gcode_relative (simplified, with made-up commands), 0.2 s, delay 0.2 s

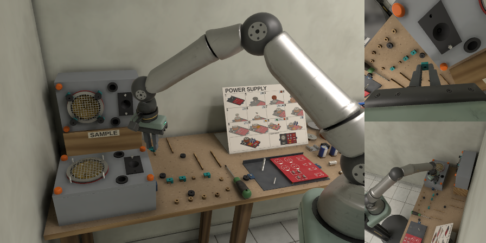R 626 -142 169, -3 -17 -98, 100 0 -3, 15. Base. Camera 295 597 670, 26 -85 -45, -95 -31 4

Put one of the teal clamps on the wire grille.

G91 G1 X30.0 Y17.6 Z9.6 A0.1 B-1.5 C8.2 S0.5
